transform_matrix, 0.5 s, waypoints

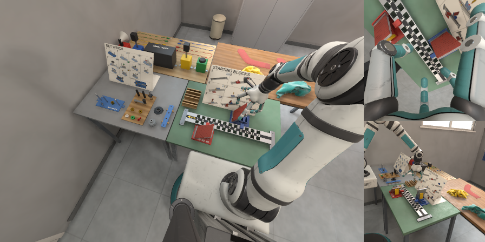R 537 -23 273, 1 15 -99, 1 -99 -15, 81, tips 0 -49 146, 109 -35 133, 28 39 146, -28 39 146, -112 -36 130. Base. Camera 3 206 925, 44 13 -89, 29 -96 0
matrix: 1.000 0.014 0.010 0.537 0.013 -0.988 0.154 -0.023 0.012 -0.154 -0.988 0.273; gripper: 0.081; thumb: 0.000 -0.049 0.146; index: 0.109 -0.035 0.133; middle: 0.028 0.039 0.146; ring: -0.028 0.039 0.146; little: -0.112 -0.036 0.130
base: 0.000 0.000 0.000

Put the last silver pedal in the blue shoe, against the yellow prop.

matrix: 1.000 0.013 0.003 0.534 0.013 -0.989 0.148 -0.020 0.005 -0.148 -0.989 0.283; gripper: 0.100; thumb: 0.000 -0.058 0.146; index: 0.113 -0.036 0.129; middle: 0.034 0.048 0.146; ring: -0.034 0.047 0.146; little: -0.112 -0.036 0.129
